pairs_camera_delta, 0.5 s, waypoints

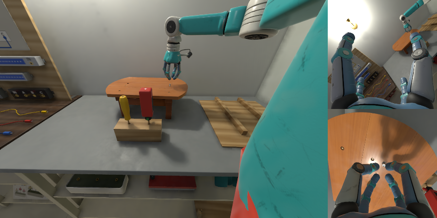R 40 -174 586, -3 79 61, -51 51 -69, 21, tips 0 -17 123, 17 0 123, 0 17 123, -17 0 123. L -510 -127 -198, 36 -43 83, 93 15 -33, 126, tips 0 73 123, 73 0 123, 0 -73 123, -73 0 123. Base. Head -49 31. Camera 366, 0 -85 -52

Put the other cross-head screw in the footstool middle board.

R: position x=+38 y=-16 z=-14 rotation rx=+28.3 ry=+0.0 rz=+10.5 grip=+1 thumb thumb_x=+0 thumb_y=+0 thumb_z=+0 index index_x=+0 index_y=+0 index_z=+0 middle middle_x=+0 middle_y=+0 middle_z=+0 ring ring_x=+0 ring_y=+0 ring_z=+0 | L: position x=+1 y=+0 z=+0 rotation rx=+0.0 ry=-0.1 rz=+0.1 | base forward=+0 left=+0 turn_left=+0.0
